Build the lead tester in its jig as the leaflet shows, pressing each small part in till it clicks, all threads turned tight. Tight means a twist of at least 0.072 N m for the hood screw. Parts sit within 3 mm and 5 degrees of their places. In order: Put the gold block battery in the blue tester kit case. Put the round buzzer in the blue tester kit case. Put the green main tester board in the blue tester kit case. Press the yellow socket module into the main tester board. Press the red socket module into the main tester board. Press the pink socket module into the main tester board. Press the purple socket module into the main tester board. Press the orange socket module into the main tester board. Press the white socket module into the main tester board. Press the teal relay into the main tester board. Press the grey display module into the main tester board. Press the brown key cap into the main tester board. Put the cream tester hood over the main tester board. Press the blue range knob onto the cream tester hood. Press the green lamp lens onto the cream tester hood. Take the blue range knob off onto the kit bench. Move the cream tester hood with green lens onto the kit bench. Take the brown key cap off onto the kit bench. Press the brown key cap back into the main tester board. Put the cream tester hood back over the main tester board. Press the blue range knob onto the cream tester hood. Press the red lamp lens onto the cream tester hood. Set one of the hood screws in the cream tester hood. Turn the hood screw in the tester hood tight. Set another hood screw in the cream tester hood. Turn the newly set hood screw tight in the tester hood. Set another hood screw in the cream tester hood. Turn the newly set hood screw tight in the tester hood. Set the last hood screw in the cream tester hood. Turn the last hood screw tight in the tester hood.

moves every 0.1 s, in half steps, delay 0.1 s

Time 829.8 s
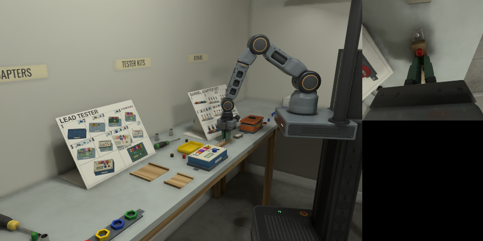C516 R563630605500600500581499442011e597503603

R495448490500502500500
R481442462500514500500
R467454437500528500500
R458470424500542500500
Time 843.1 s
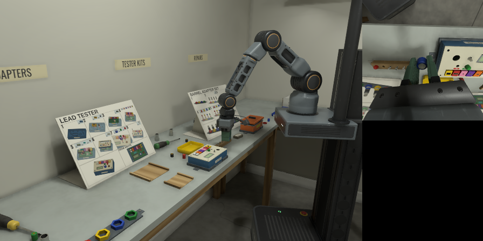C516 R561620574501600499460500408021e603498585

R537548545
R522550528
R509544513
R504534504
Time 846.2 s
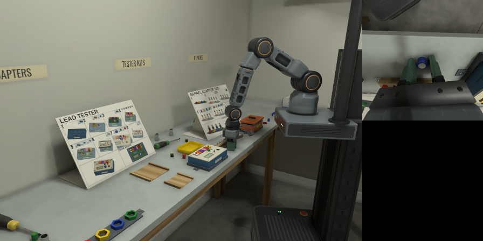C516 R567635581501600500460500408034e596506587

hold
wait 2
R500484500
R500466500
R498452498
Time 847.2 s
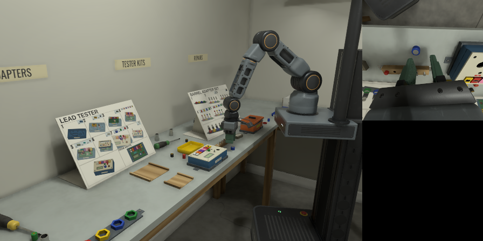C516 R559620572501600500460500408034e602499585

R426480420500500502486
R424488418
R428492420
R435496429
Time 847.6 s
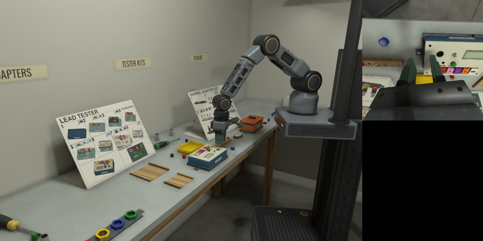C516 R545618557501600500460500408024e599506577

R447500440
R461508459
R476514474
R489510489
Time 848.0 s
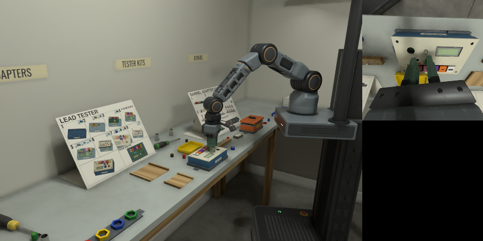C516 R535619547500600500460500408020e595515572

hold
R500500500
hold
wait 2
R498510500
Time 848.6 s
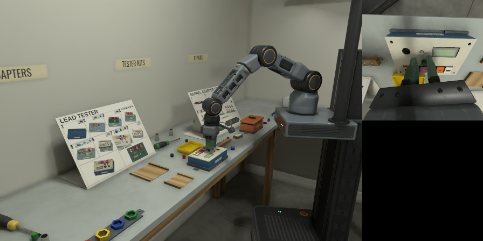C516 R535619547500600500460500408020e595515572

R496520498
R498520498500498500500
R500514500
hold
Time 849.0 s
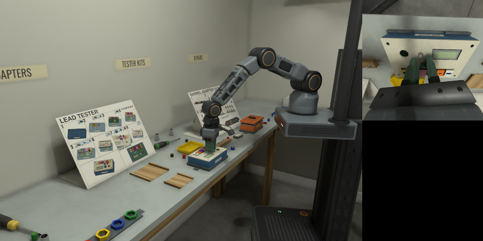C516 R535623547500600500461500408020e594518571

hold
R500500500
R500500500
hold
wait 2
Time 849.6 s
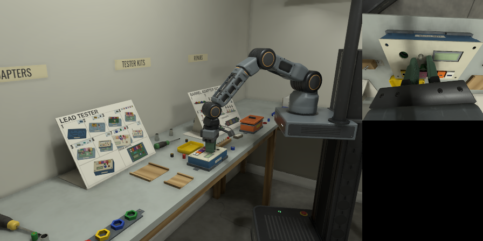C516 R535624547500600500461500408020e594518571

R500500500500500500480
hold
hold
hold
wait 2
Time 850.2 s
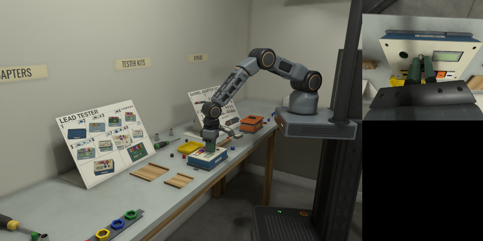C516 R535624547500600500461500408011e594519571

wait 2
R500498500
R500496500
R500494500
R500492500
R500490500
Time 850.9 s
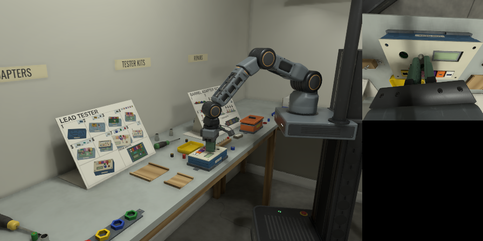C516 R535622547500600500461500408011e594518571

R500490500
R500488500
R500488500
R500486502
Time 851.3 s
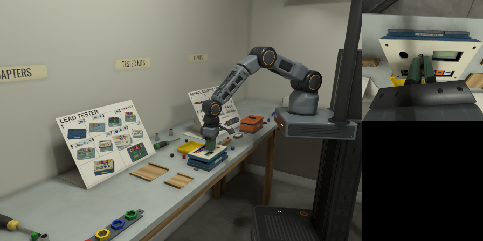C516 R535620547500600500461500408011e595516571

R500484502
R500480500
R500478500
R500476500
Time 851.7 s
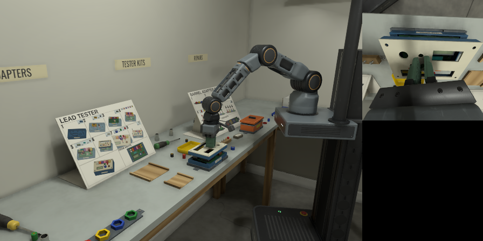C516 R535616547500600500461500408011e596514572

R500478500
R500486500
hold
hold
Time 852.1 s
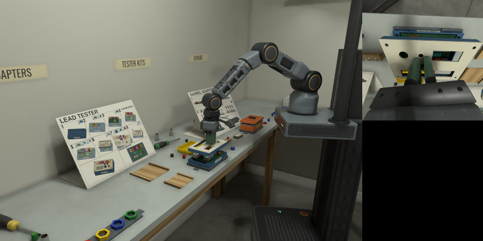C516 R535614547500600500461500408011e597512572

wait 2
R511480517
R523460536
R539458561500498502500
R552470580500492500500
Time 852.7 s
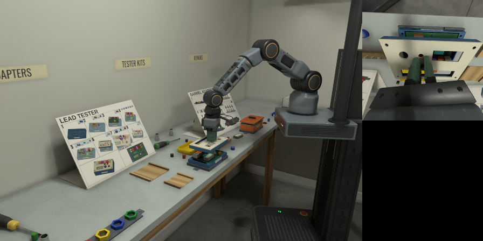C516 R538608552500600500461500408011e601504576

R557480593500486500500
R559482595502482500500
R559484593502480498500
R559484593500476498500
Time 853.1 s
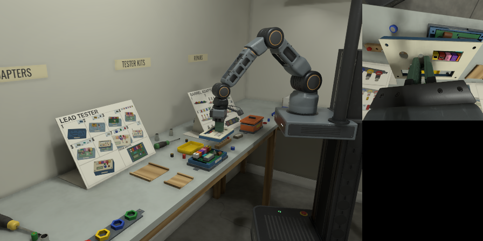C516 R552604574499600500473500404011e608492586

R559484595500474500500
R559484595502474500500
R559486593502474498500
R559488593500474498500
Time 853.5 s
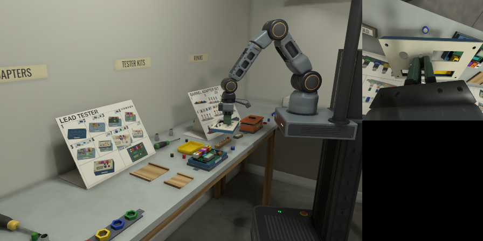C516 R565600593500600500492500400011e617484596

R559490595500474500500
R559490595502476500500
R559492595502476500500
R559492595500474500500
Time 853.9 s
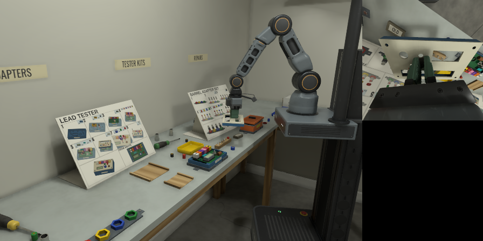C516 R576599611499600500508500400011e625479605

R561494597500474498500
R561494597502474498500
R559494595502474500500
R559494595502474500500
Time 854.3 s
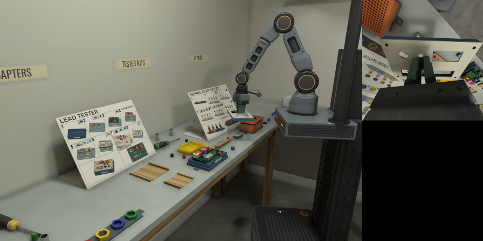C516 R589597631500600500527500404011e633477613

R559496597502474498500
R557498599502474498500
R556498601500474500500
R556498601500474500500
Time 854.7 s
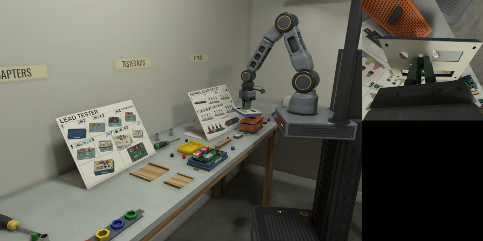C516 R602597651500600500545500411011e638477621

R552498600502474498500
R550500600502474498500
R550502602502474500500
R550502604500476500500
